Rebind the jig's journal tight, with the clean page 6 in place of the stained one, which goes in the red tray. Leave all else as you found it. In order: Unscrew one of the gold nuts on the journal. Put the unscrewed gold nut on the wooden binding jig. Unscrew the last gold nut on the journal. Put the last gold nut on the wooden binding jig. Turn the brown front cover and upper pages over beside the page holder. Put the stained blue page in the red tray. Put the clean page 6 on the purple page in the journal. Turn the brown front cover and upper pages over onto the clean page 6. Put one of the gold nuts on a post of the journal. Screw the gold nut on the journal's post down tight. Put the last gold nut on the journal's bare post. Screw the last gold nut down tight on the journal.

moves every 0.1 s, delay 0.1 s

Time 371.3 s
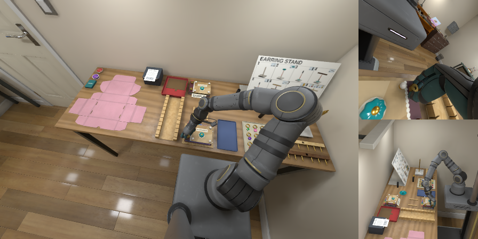C559 R511666323499600500427500432019t512522605i517555607m503555605e572569302 E509560

R501500500500425499500t500498500i500504499
R500499500500429500500t501500500
R500499500500449500500i500499500m501501500
hold
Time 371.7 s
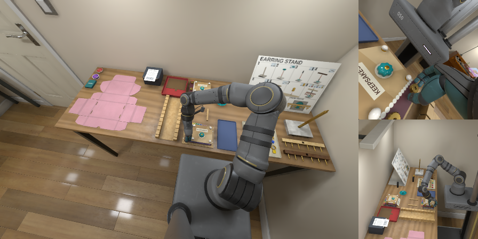C559 R512666323500600500505500400027t512519605i517560605m503558605e561575313 E509560

R501500500500491499500
hold
hold
Rt500504500i500496500m500497500
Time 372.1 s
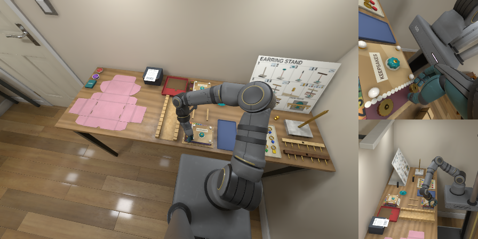C559 R511666323500600500529500404027t513519605i517559606m504559605e557576314 E509560

Rt500506500i500494500m500495500
Rt500506500i500494500
Rt500505500i500494500m500495500
Rt500500499i500497500m500495500
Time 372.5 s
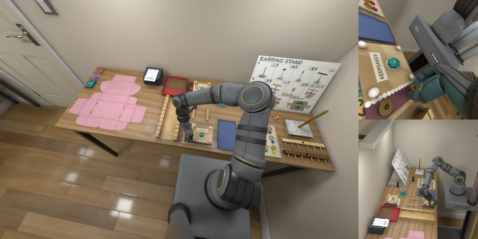C559 R511666323500600500529500404018t513524605i517554606m504555605e557576314 E509560

Ri500499499m500495500
Rm500495500
Rt500505500i500495499m500500499
Rt501510498i500491498m500499499
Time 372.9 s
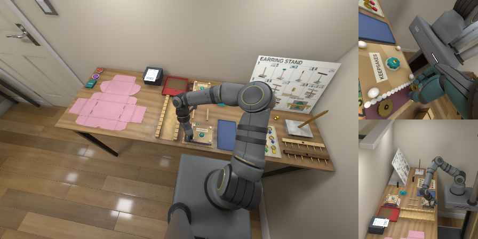C559 R511666323500600500529500404016t513523604i517553605m504551606e557576314 E509560

Rt501513497i500490498m500498498
R501499500500504500500
R501499500500525500500m500497499
R501499500500549501500i499491497
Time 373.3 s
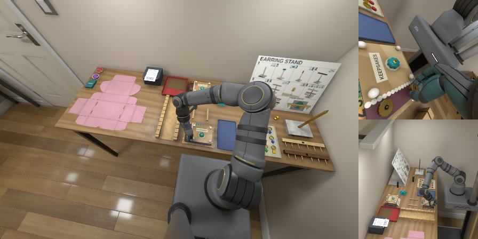C559 R512666323500600500526500404014t512525604i518552606m504551605e557576314 E509560

R501499500500568501500t502511497
R501499500500575501500t503512497i499490497m500497499
R500499500500576500500t504514496m500496498
R500499500500577500500t504515495i499489496
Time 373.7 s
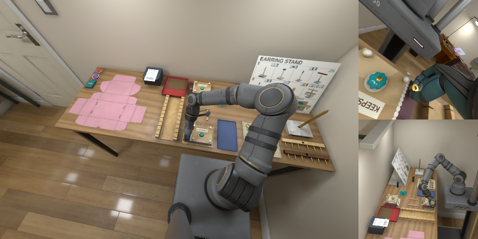C559 R511666323500600500453500412014t511524604i518552606m504551605e566572308 E509560

R500499500500576500500t504516495
R501500500500573501500
R502500500500552501500i499489496
hold
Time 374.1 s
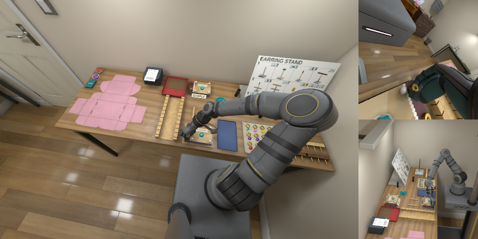C559 R511666323500600500401500486014t512525604i518552606m503551605e576563293 E509560

R502499500500508500500
hold
hold
R501499500500497500500t503511497i499491497m500497499
R500499500500491500500t501504499i500497499m500499499
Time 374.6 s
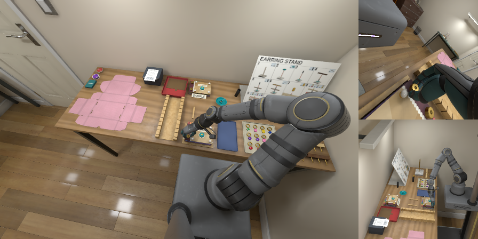C559 R512666323500600500400500494014t512525604i518552606m503551605e577562291 E509560

R500499500500471500500t500499500i500501500m500501500
R500499500500449500500t500499500i500501500m500501500e488516529
R500500501500433500500t500498500i500502500m500502500
R501500501500428500500t500498500i500502500m500503500
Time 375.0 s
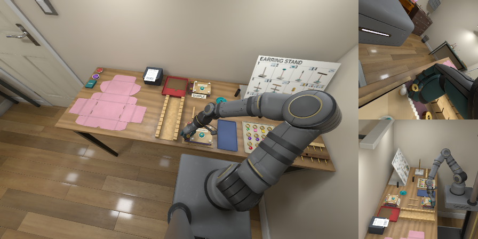C559 R511666323500600500406500467017t512523605i518554606m503552605e576565296 E509560

R501500500500426499500t500495500i500506500m500506500
R501500500500426499500t500496500
R500500500500426499500t500498500i500503499m500504500
R500500501500430499500
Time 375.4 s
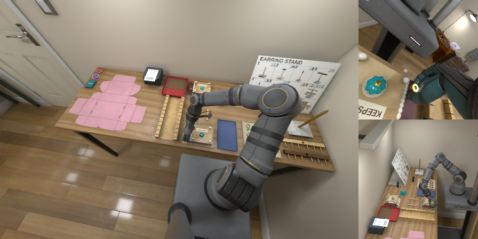C559 R511666323500600500474500403026t512519604i518560606m503558605e563574311 E509560

R500499500500450500500
hold
R501499500500492500500
hold
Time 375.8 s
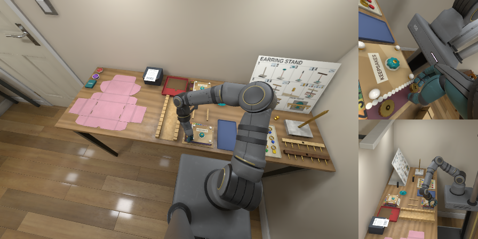C559 R512666323500600500527500404027t512519604i518559605m503559605e557576314 E509560

hold
Rt501504500i500498500m500498500
Rt501506500i500496500m500496500
hold
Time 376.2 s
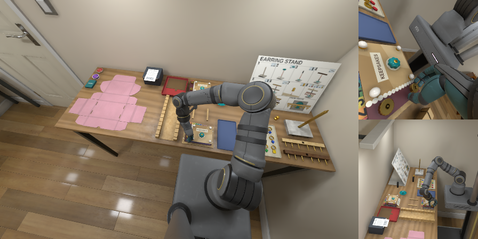C559 R511666323500600500529500404023t513522605i518558605m503557605e557576314 E509560

Rt500505500i500496500m500496500
Rt500504500i500496500m500496500
Rt500499500i500496500m500496500
Ri500501500m500496500
Rt500505499i500498500m501500500
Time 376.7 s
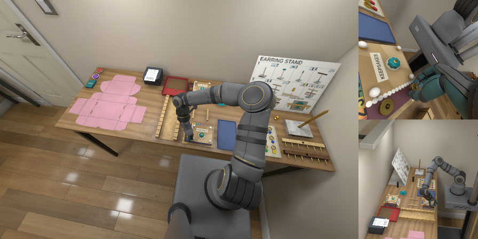C559 R512666323500600500529500404016t513524605i518554606m503553605e557576314 E509560

Rt501512497i500495498m500499499
Rt501513497i499493498m500498499
R500500500500504500500t501511497m500497498
R501500499500525500500i499493498m500496498
R501500499500549500500
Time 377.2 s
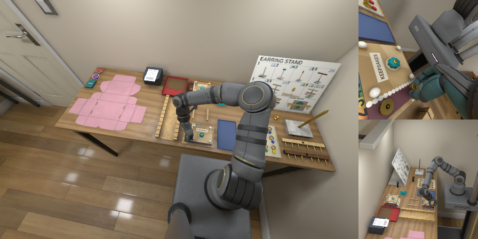C559 R511666323500600500522500402014t513526605i517554605m503552605e558576314 E509560

R501500499500568500500t501511497
R500499500500574500500t501512496i500492498
R500499500500576501500t501514496i500491498
R500499500500576501500t502515495i500490497m501496499
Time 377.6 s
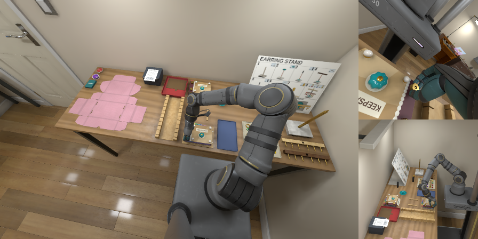C559 R511666323500600500443500418014t512526604i518554605m503552604e569570306 E509560

R501500500500576501500
R501500501500572500500
R502500501500551500500
hold
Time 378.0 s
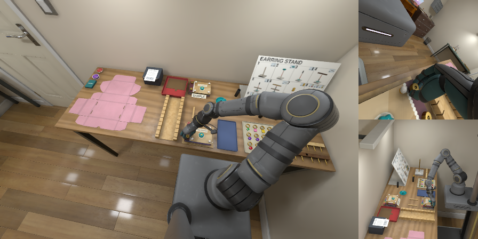C559 R511666323500600500402500480013t512527604i519553605m504553605e575564295 E509560

hold
hold
R500500501500500500500
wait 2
R500499500500497500500t502511497i499493498m500496499
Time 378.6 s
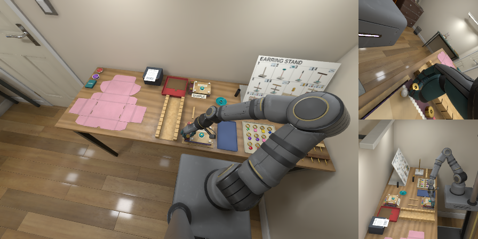C559 R511666323500600500400500494013t512527604i519553605m504553605e577562292 E509560

R500499500500491500500t501504499i500498499m500499499
R500500500500471500500t500499500i500501500m500501500
R500500500500449500500t500499500i500501500m500502500
R500500500500433500500t499498500i500502500m500502500e482523538
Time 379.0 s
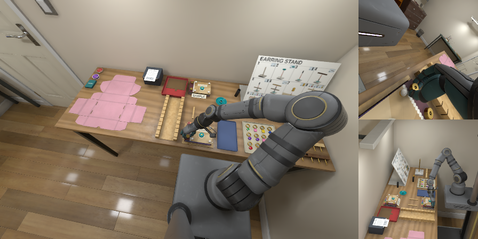C559 R511666323500600500401500483015t513526605i519555605m504553605e576563293 E509560

R501500501500427500500t499498500i500503500m500503500
R501500501500426500500t499495500i500505500m500505500
R501500500500426499500i499503500
R501499500500426499500
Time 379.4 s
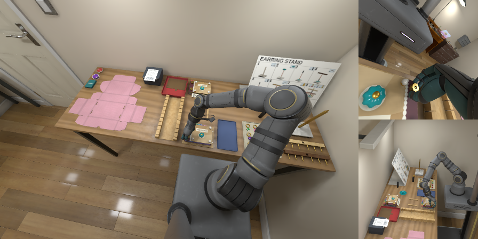C559 R511666323499600500454500411023t512522605i519558605m504557605e567573308 E509560

R500499500500429499500t501499500
R500499500500450499500
R500499500500473499500
hold
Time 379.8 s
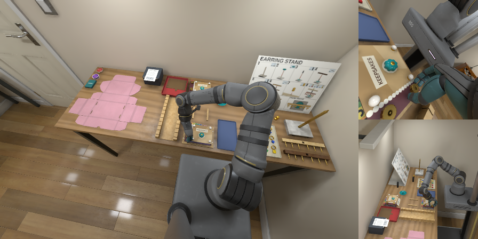C559 R512666323500600500525500403027t513520605i518559605m504559605e557576314 E509560

hold
hold
Rt500506500i500495500m500496500
hold
Rt500506500i500495500m500496500
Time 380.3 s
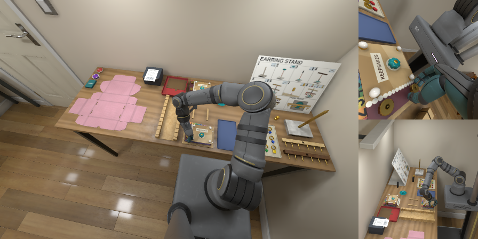C559 R511666323500600500529500404022t513522605i518557605m504557605e557576314 E509560

Rt500505500i500495500m500495500
Rt500500499i500495500
Ri500499499m500495500
Rt500505499i500497499m500500499
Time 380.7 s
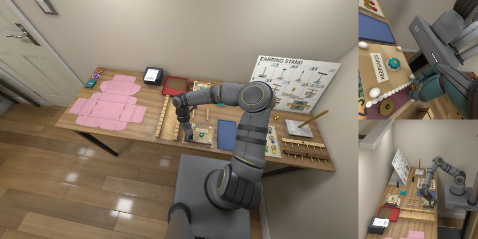C559 R511666323500600500529500404016t513523604i518553605m504552605e557576314 E509560

Rt501512497i499494498m500499499
Rt501517496i499491498m500498499
Rm500497499
R501500500500513501500i500490497m500496499
R501500499500537501500m500496498
R501500500500560501500
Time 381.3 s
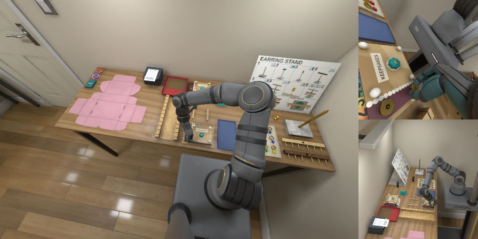C559 R512666323500600500522500402014t512526605i518553606m504553605e559575313 E509560

R500500500500573500500t502515495
R500500500499576500500t503516495
R500500500500576500500
R500500500500576501500
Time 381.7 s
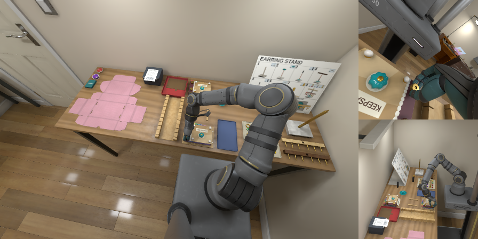C559 R511666323500600500443500418013t512526605i519553606m503553605e571570304 E509560

R500499501500575501500
R501500501500562501500
R501500501500538500500
R501500501500516500500i498489496
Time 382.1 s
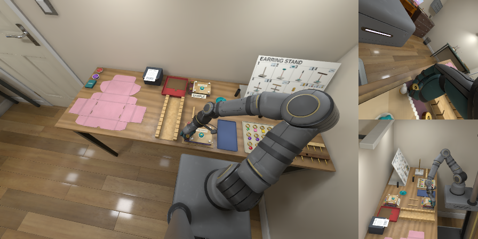C559 R511666323500600500402500480013t512527605i519553606m503553605e576563294 E509560

hold
hold
R501500501
R501500501500498500500t502508497i500494498m500497499
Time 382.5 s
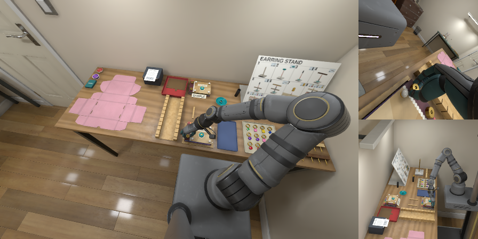C559 R511666323500600500400500494013t512527605i518553606m503553605e577562291 E509560

R501500501500496500500t500501500i500499500m500499500
R500500501500484500500t500499500i500501500m500501500
R500500500500462500500t500498500i500501500m500502500
R500500501500442500500t500498500i500502500m500503500
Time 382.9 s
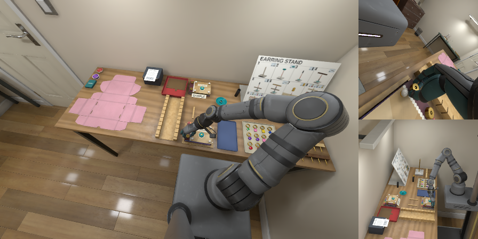C559 R511666323500600500401500488016t512525605i518554606m503554605e577563292 E509560

R501500501500430500500t499498500i500502500m500503500
R501500500500426500500t500494500i500505500m500505500e472523539
R501500500500426500500t500495499m500503500
R501499500500426499500i500502499
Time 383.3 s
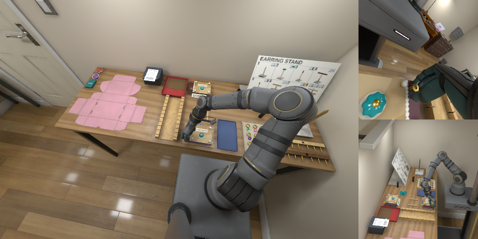C559 R511666323499600500434500425022t512522605i518557606m503557605e572570304 E509560

R500499500500426499500t500499500
R500499500500436499500
R500499500500459500500
hold
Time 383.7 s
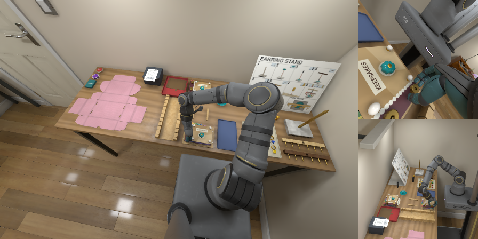C559 R512666323500600500513500401027t512519604i518559605m503559605e559575313 E509560

hold
hold
R500500500
Rt500506500i500497501m500496501
hold
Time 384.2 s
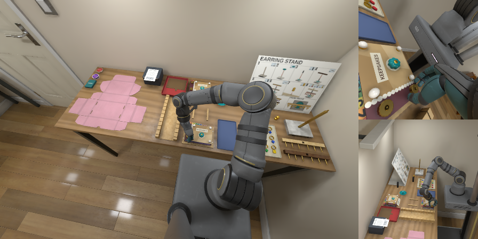C559 R511666323500600500528500404027t512519605i518559605m503559605e557576314 E509560

Rt500506500i500496500m500495500
Rt500503500i500494500m500494500
Rt500499500i500494500m500494500
Ri500494500m500494500
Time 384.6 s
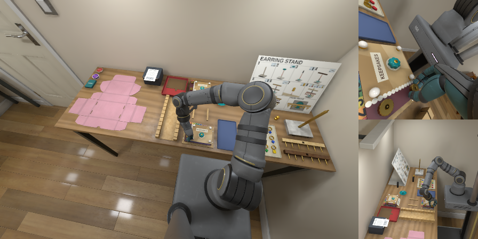C559 R511666323500600500528500404017t512523605i518554606m503553606e557576314 E509560

Rt500503499i500498499m500499499
Rt501510498i500496499m500499499
Rt502516496i499493497m501497498
Rt502518495i499490497m501495498
R501500500500511500500t501512497i499492497m501496498
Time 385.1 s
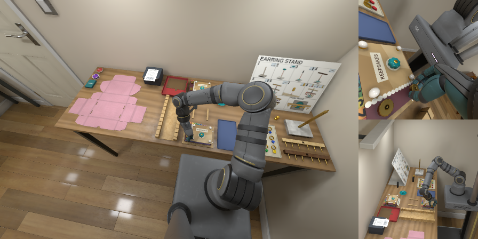C559 R511666323500600500528500404014t513525605i518552606m503551606e557576314 E509560

R501500499500534500500m500496498
R501500499500557500500
R501499500500571500500
R501499500500576500500
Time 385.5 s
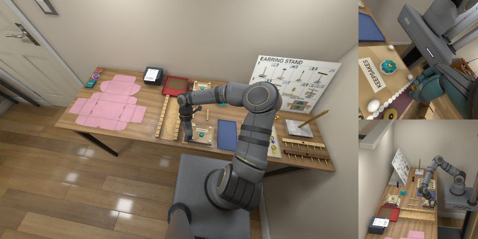C559 R511666323500600500498500400014t512525605i518552605m503551605e561574312 E509560

R501499501500577500500t502513496
R500499501500577501500t502514495i499491497m500495498
R501499501500576501500t502516495i499490497m500494498
R501500501500565501500t502515495
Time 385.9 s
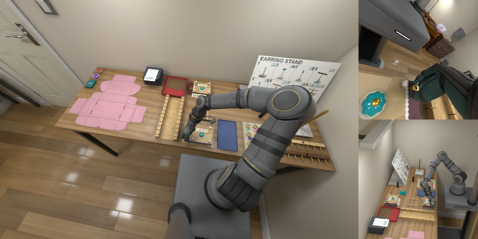C559 R511666323501600500420501439014t512525604i518552605m503552605e573567301 E509560

R502500501500541500500
R502500501500518500500
hold
hold
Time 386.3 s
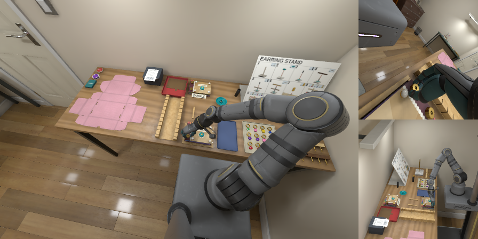C559 R512666323500600500400500494013t512526604i518553606m503551606e577562292 E509560

hold
R500499501500496500500t501509497i500492497m501496498
R500499501500490500500t500502500i500498500m500499500
R500499501500470500500t500499500i500501500m500501500
R500500500500448500500t500499500i499502500m500502500
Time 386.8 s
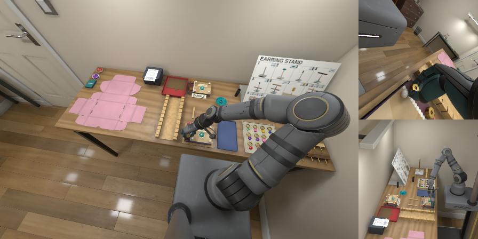C559 R511666323500600500400500491014t513525604i518553606m503552606e577562292 E509560

R500500500500433500500t500499500i500502500m500503500
R501500500500427500500t500498500i500503500m500503500
R501500500500426500500t499495500i500506500m500507500
R501500500500425500500t499495500i500504500m500505500
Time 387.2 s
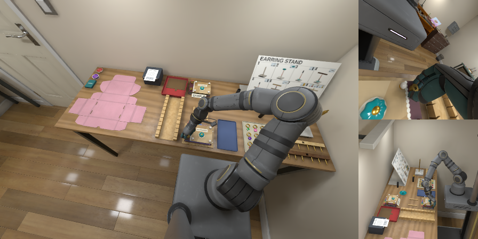C559 R511666323500600500427500431019t513523605i518555606m503554606e573569302 E509560

R500500500500425499500t500497500
R500499500500429499500m501501500
R500499500500450499500t500501500
R501499500500473500500
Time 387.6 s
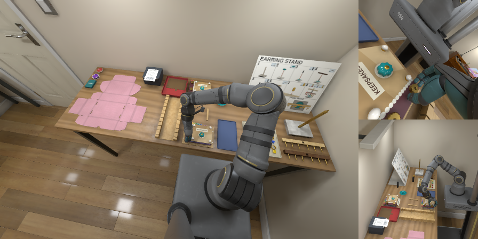C559 R511666323500600500505500400028t513519605i518559606m503559606e561576313 E509560

R501500501
hold
hold
Rt500504500i500495500m500496500
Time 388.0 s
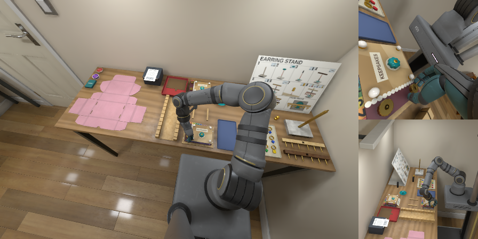C559 R511666323500600500529500404027t513519605i518559606m504559606e557576314 E509560

Rt500506500i500493500m500494500
Rt500506500i500492500
Rt500505499i500492499m500494499
Rt500500499i500497499m500494499
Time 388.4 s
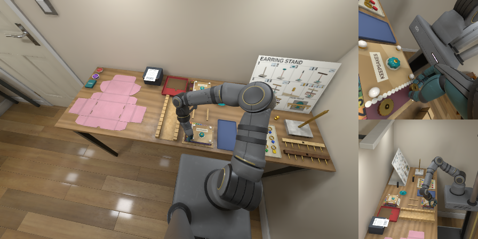C559 R511666323500600500529500404017t513524605i518554606m504554606e557576314 E509560

Rm500494500
Rt500504499i500495498m500500499
Rt501510498i500491498m500499499
Rt501516496i499488497m500497498
Rt501514496
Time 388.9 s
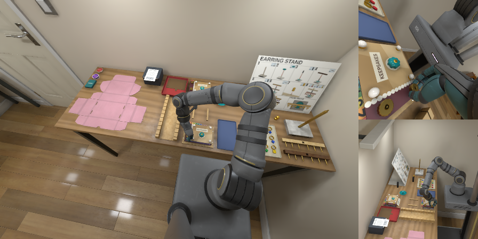C559 R511666323500600500529500404014t513525604i518552606m504552605e557576314 E509560

R501499500500504500500i499488496
R501499500500525500500
R501499500500549500500
R501499500500568500500t502514496
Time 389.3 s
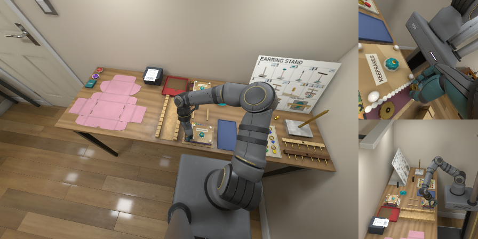C559 R512666323500600500515500401013t512525604i518552606m503551605e559576314 E509560

R501499500500574500500t503515496i499488496m500496498
R500499500500576500500
R500499500500576500500t504515495
R500499500500577501500
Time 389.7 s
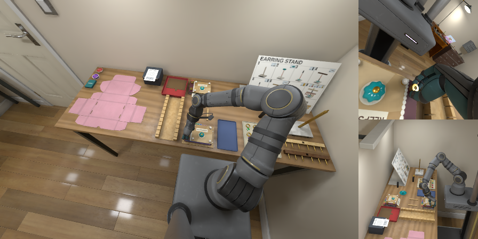C559 R511666323500600500435501424013t511525604i519551606m503551605e570571306 E509560

R501499500500573501500
R502500500500552501500
hold
R501499500500508500500
